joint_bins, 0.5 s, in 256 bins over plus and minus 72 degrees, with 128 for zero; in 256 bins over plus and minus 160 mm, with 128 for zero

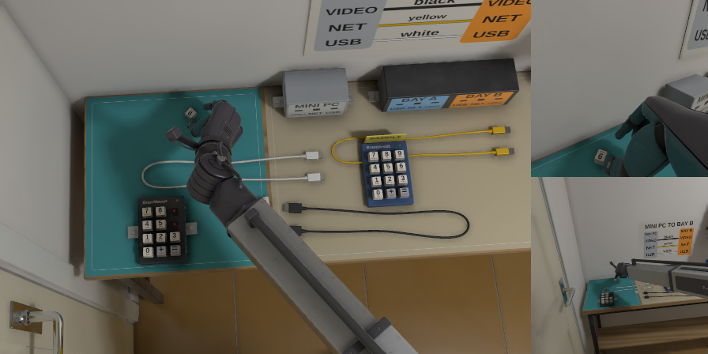R joints -21 78 255 -47 -44 120, 898 225 50, 56 31 -77, 49 -87 0, 10, tips 15 27 122, 15 68 123, 6 36 87, -8 32 78, -18 32 70. Torso joints 653. Base. Camera 384 285 1340, 26 -10 -96, -34 -94 1

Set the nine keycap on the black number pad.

127 125 150 125 129 133 28 128 128 128 128 128 128 128 128 128 128 128 128 128 128 128 128 128 128 128
